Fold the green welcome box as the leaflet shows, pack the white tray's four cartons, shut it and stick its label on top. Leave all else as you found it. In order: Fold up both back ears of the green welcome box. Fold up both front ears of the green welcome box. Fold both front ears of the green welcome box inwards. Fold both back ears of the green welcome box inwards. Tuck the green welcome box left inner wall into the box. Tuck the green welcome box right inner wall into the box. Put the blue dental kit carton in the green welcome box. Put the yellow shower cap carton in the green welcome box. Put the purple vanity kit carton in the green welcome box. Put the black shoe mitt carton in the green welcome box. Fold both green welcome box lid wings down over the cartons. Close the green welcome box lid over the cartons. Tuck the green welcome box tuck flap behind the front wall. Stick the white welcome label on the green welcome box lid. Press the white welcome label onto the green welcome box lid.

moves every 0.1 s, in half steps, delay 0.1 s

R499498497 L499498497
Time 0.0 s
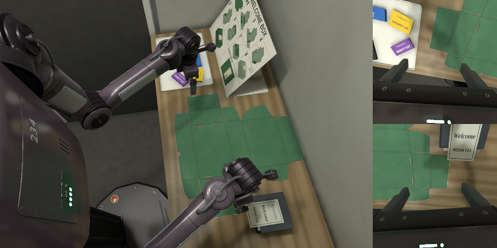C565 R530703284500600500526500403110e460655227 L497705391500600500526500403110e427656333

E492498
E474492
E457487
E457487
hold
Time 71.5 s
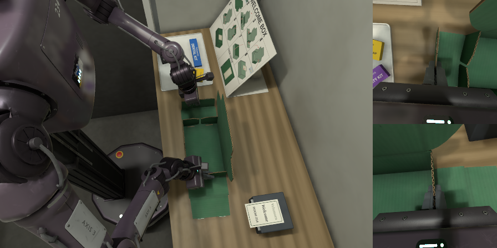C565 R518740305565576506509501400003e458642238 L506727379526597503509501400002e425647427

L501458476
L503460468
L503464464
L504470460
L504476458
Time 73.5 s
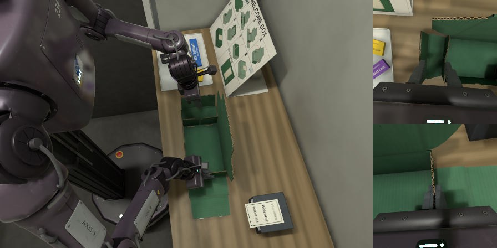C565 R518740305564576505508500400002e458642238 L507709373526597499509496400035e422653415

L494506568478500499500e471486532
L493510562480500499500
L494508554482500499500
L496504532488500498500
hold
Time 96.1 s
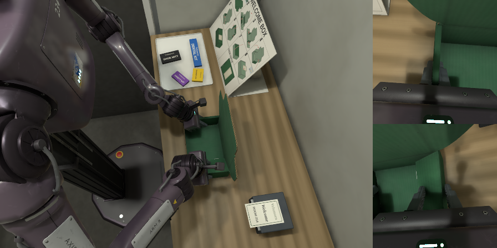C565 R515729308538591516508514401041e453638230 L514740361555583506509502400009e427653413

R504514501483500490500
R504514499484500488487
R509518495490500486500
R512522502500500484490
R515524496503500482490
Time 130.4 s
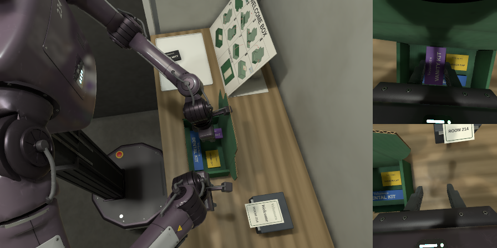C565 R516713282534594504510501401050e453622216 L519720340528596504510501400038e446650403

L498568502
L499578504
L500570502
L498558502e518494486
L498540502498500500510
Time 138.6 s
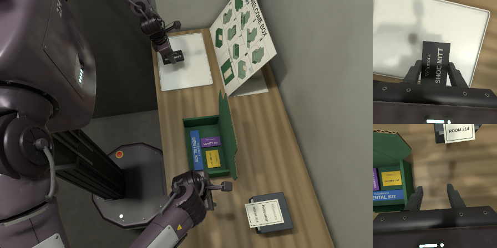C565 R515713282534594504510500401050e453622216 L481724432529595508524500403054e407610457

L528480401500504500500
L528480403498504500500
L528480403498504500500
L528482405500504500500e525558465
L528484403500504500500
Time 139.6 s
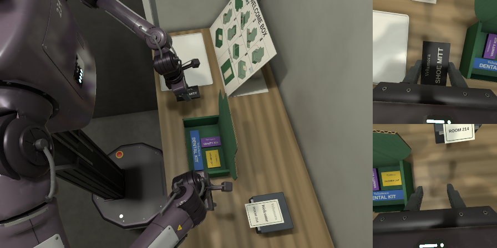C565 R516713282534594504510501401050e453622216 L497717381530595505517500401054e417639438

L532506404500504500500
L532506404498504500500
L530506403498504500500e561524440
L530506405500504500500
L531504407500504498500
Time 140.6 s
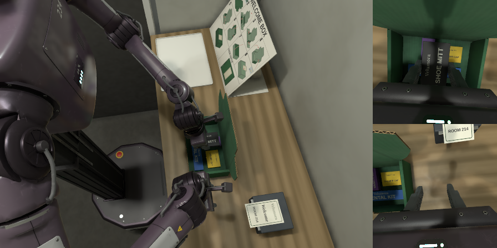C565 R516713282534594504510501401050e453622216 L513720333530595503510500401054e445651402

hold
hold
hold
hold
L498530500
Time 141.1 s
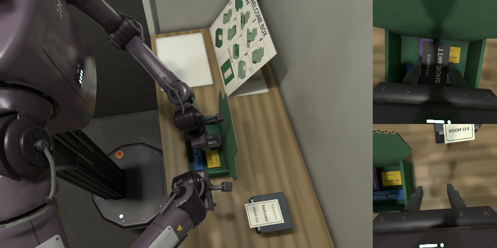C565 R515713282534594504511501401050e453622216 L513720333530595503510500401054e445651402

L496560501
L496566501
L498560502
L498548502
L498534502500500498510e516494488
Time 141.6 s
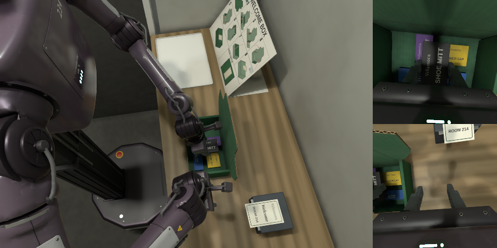C565 R516713282534594504510501401050e453622216 L513736333530595503510500401054e448650400

L498518502
L498504502500500500500
hold
hold
hold
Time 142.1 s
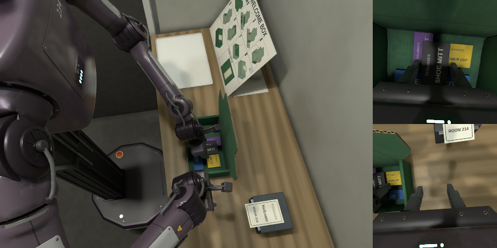C565 R516713282534594504510501401050e453622216 L513739333531595503510500401064e450650399

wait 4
L497500504
hold
hold
L498498502
hold
L498494502
L498470502
L498440502
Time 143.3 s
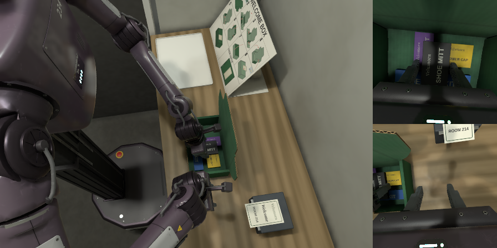C565 R516713282534594504510501401050e453622216 L513738333531595503510500401064e450650399

L494416501
L488404500
L478406499
L470420500
L478454501
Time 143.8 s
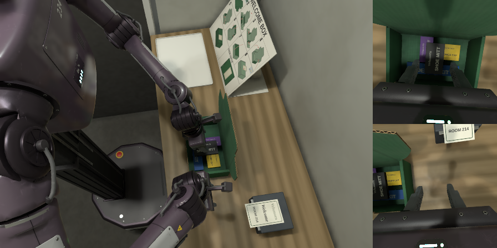C565 R516713282534594504511501401050e453622216 L510715333531595503510500401064e441652403

L492484501
hold
hold
hold
hold
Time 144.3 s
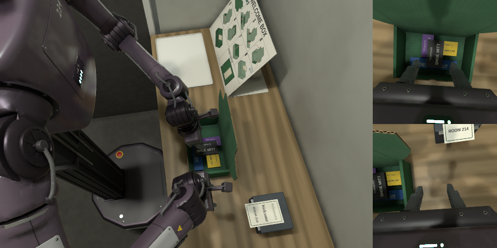C565 R516713282534594504510501401050e453622216 L508711333531595503510500401064e440653403

B496499501
B484496505
B468492509
B457490512
B453490513
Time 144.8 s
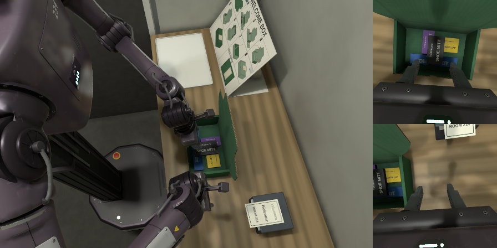C565 R511713282533594504512500401050e448621214 L503712332530595504512500401064e432653401

B457491512
B469493509
B487496504
hold
hold
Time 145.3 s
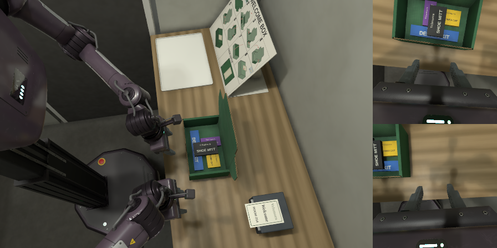C565 R492712277534594506516501401050e434622209 L482710327531595505515500401064e412653394

hold
hold
hold
hold
hold
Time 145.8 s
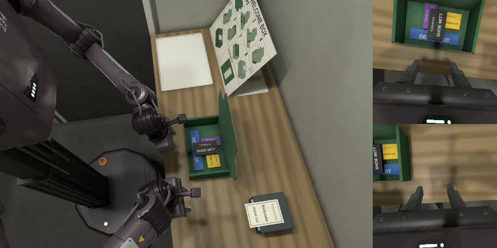C565 R494713278534594506515501401050e435621208 L484711328530595505515500401064e412653395

hold
hold
R516488511498488502500 L513490519502512502486
R531474518495474505500 L526480536501524504500
R541468522495468507500 L536476544501530506500
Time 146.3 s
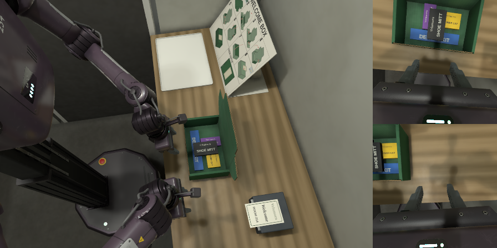C565 R497711279532594507522500402050e437623211 L486710330530595504509501400064e411653394

R544470523495468507500 L540476546503532507500
R544472523495468507500 L542476549503532505500
R544470523493468507500 L542476549503532505500
R544470525493466507500 L542476549503532507500
R544470525495466507500 L542476549505532507500
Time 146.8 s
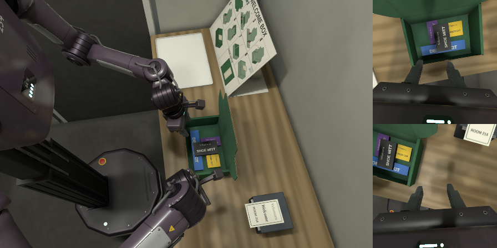C565 R509703285523597510551497414050e449626220 L498703343524597497479503402050e413654386

R543470522495468507500 L542474549505532507500
R543470522495468507500 L542474549503532507500
R542470524493468507500e563474545 L540474548503532507500e545482468
R542470524493468507500e567458543 L542474549503532505500e544480472
R544468523495468505500e565452545 L540474548503532507500e548476483
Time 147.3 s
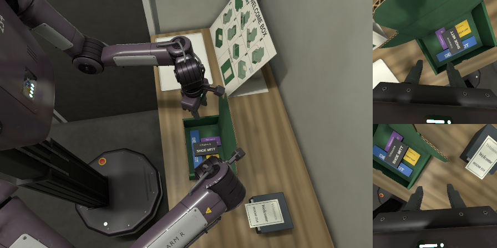C565 R522696291513599511575497434050e465620231 L510697356516598494449503414050e424650376

R543470522495468507500e562450551 L539474550503532507500e554470494
R543470522493468507500e558448556 L540474548503532505500e560464507
R539472522495470505500e551450555 L540474548505532505500e562462518
R522480512497482504500e530468536 L538474546503532505500e558458527
L533476541503528505500
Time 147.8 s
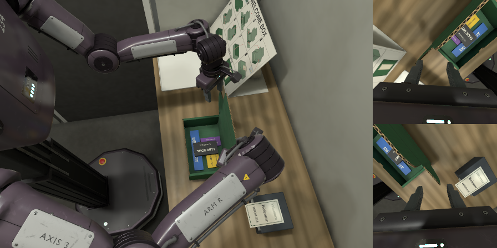C565 R533689296504600509590500457050e477609241 L521691368509599493427501431050e436643375

L515484525502516502500
L500492508
hold
R498498502
hold
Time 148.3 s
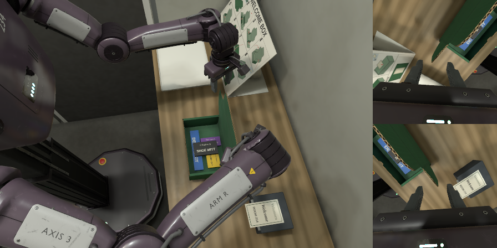C565 R534688296504600508591500459050e477608242 L526689373506600492419500442050e442638379

R497504504 L498502502
R493524503e504500511 L496520499502500500500
R489544504498500500481e504502513 L491540496502500502481
R487548506e501510515 L487550495
R485546505 L485548495
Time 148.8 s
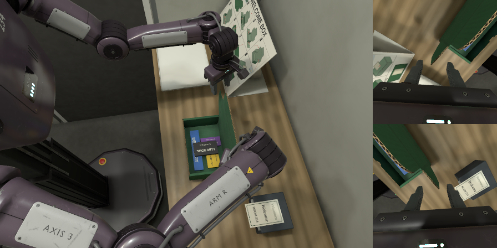C565 R533695297504600507591500459050e478609243 L526695373504600494419500441050e441639383

R487540504 L486538497
R489530504 L488528498
R491516502 L492516498
hold
hold
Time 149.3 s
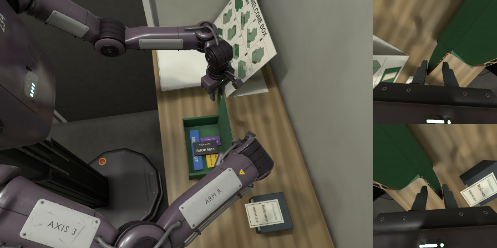C565 R531704298504600507591500459031e477612244 L524704372504600493419500441031e439640386

R498498502500500500469 L496496499500500498469
hold
hold
R498496500
L498498502
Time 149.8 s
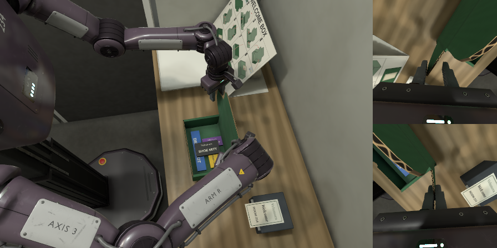C565 R531704298504600507591500460002e477612245 L523703372505600494419501441029e438641386

hold
L497498504500500500500
hold
R496498497500504498500 L493498503500496500500
R485498501501514494500 L484498497501486496500
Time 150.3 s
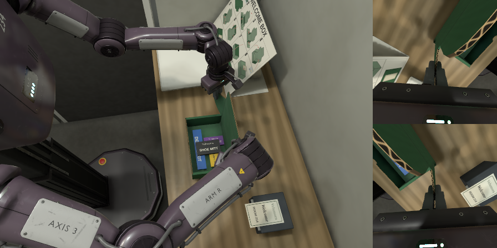C565 R531704298504600507592500460002e477612245 L524703371505600493418500442002e439640386

R473500503502526492500 L473500491500476492500
R466500508502532490500 L466502485500470492500
R466500510504532491500 L469500484500466492500
R473500513503532493500 L477502483499466494500
R483500515503532496500 L485502485497468495500
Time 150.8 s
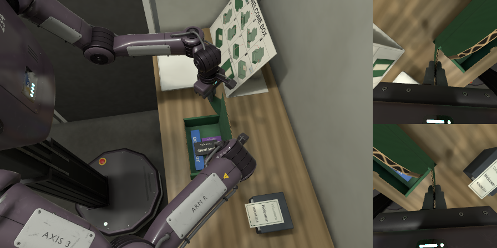C565 R524704299513599507578494438002e471616237 L517704369514599496436506423002e426649384

R489502516503532496500 L488502488496468497500
R487502516503532496500 L490502486496468497500
R485500515505532497500 L491500484497468495500
R485500515505534497500 L489500484497468495500
R487498516505534497500 L491500484497466495500
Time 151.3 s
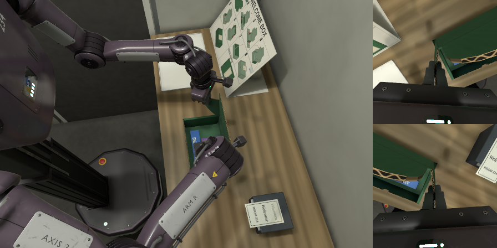C565 R522705302517598506557495418002e470619237 L515705366518598498460505408002e420651384

R489500516503532496500 L492502486496466497500
R491500517503532496500 L494502487496468497500
R493500517505532497500e502508513 L494502487496468497500
R493500515505532497500 L494502487495468495500
R493500515505532497500 L494502487495468495500
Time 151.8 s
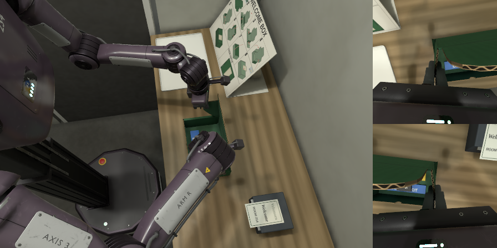C565 R519705305521598503528497404002e468622239 L514705362521598501491503400002e416653384

R491500515505532497500 L495500485496466497500
R491502513505530495500 L496502487497468495500
R486508508505518485500 L489508494499482484500
R481514502503506472500 L480514498501494472500
R474518499503500466500 L474518499503500466500
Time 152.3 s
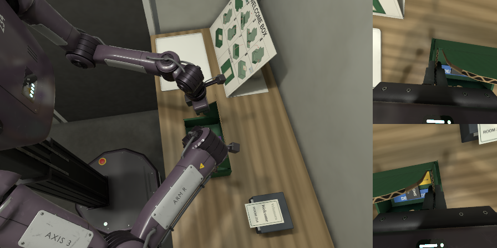C565 R518707308528596502502502400002e466625239 L513706359528596504518499402002e413654388

R474520499503500464500e481490462 L474520497503500464500
R478522500503500464500e495482473 L478524496503500464500
R480524500503500466500e508482489 L480526496505502464500
R484524499500498469500 L484524499506504469500
R488520498497494473500 L485522501507506473500
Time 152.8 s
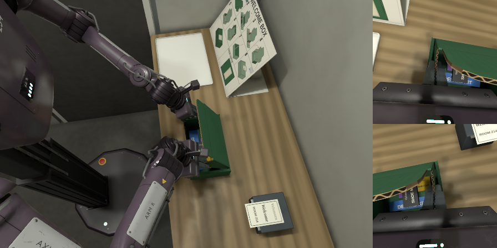C565 R511713308560580505503504400002e463622230 L506713358559580507517496402002e408647414

R494510497498494481500 L491512502506506481500
hold
R498498500
hold
hold
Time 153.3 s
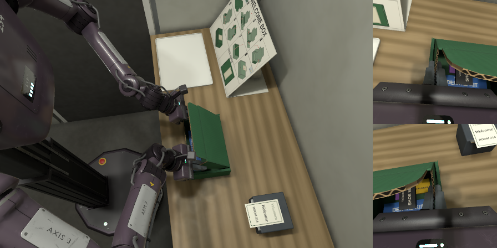C565 R510715308568573506507503400002e466620233 L505715358567573507514497401002e409646415

hold
hold
R498498502
hold
hold
R498498502500500500520
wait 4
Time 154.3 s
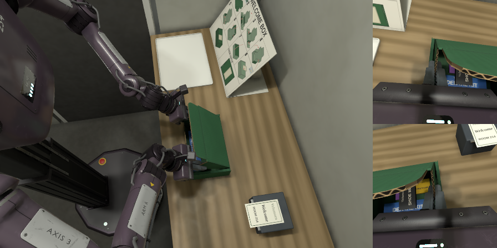C565 R510715308568573506506503400016e466620233 L505715358567573507514497401002e409646415

hold
R488490498
R466474496
R458464484498496500500
R470466466492486500500
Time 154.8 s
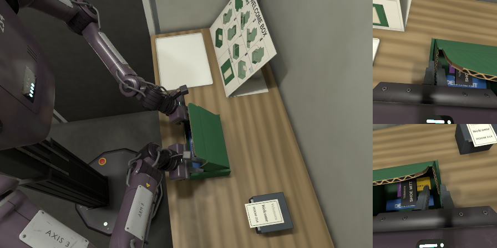C565 R505711306568573507508502400022e466617230 L505715358567573508514497401002e409646415

R489474451487478502500
R507484442487472504500e487448451
R521492445485470505500e486452457
R531496457485468505500e490460469
R539498475485468505478 L496502501501500496500
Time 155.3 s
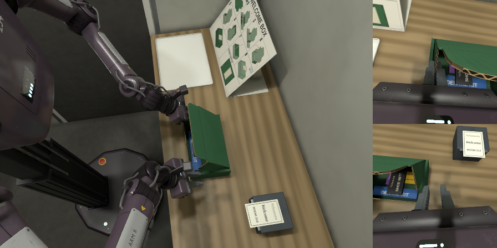C565 R508707293563577514533490406022e463605218 L505715358567573508514498401002e409646415

R549498491485470505500 L494506501502502490500
R556500505483470503500 L493512503503502486500
R562504514483468503500 L491516502501502482500
R564504518485468505500e536490537 L492518500502502478500e506506491
R559504524485470505500e538490544 L490518500502500478500e507508485
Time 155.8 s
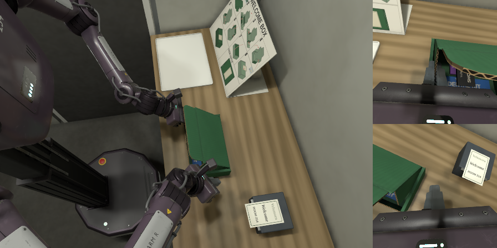C565 R522708293555581520557480421000e466602220 L504718358576564508512498401002e410646414

R551504530485470505500e537498550 L492516500500500480500
R541506539485468505500e536502556 L494514501499500484500
R533506549485468503500e537500562 L494510501500500488500
R525506558485470503500
R518508563483470503500
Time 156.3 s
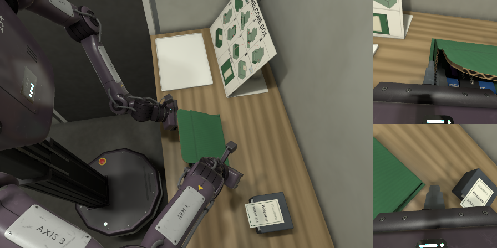C565 R536710305544587523580473447000e478601237 L503722358585552509512498401002e410648409

R516508566483470503500
R513508568485468505500
R511508567485468505500
R508514563485470503500e515506591
R501522557485470503500
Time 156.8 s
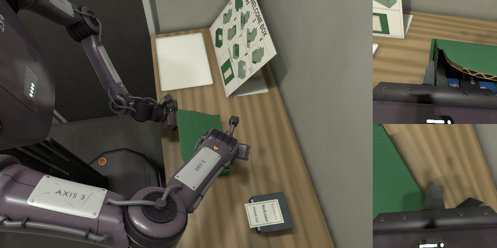C565 R540714323534592521593471478000e484602259 L503722358585552509512498401002e410648410

R494530550485470503500
R483542544485470503500
R481550535485472503500
R483554525489478502500e472552570
R487550516494486501500e469552557
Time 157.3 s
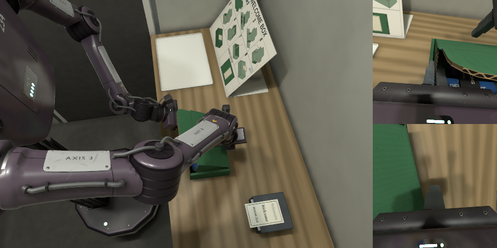C565 R538725333526595517596473505000e482608276 L503722358585552509512498401002e410648410

R491542504
R498528502500498500500 L498498498500500500520
hold
R494504497 L498498498
hold
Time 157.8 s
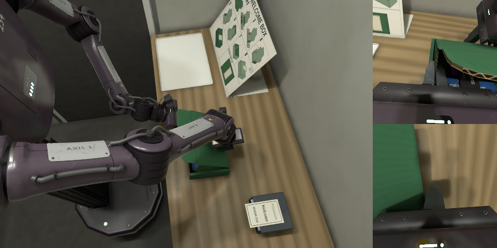C565 R537733335524596516596475510000e476617286 L503722358585552509512498401002e410648410

hold
R496500497
hold
hold
L488494498
L466484496
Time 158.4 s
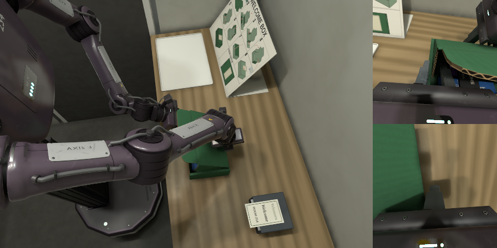C565 R537733335523596516596475510000e476617286 L503722358585552509512498401022e410648410

L445472487500500500528
L434456473
L434446461
L443440448500500500500e492508486
L454442440500500508500e504510478
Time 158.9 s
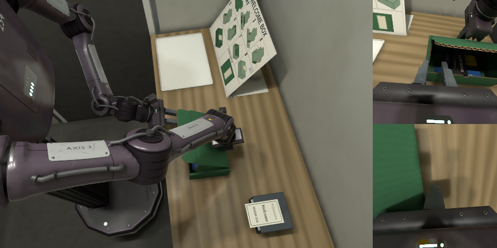C565 R537733335524596516596475510000e476617286 L489713353585552509512497401033e404648412

L467444437500500520500
L482448437501502529500
L494450438500502533500
L505454444498502530500
R498500498500500498500 L517462454499502526500
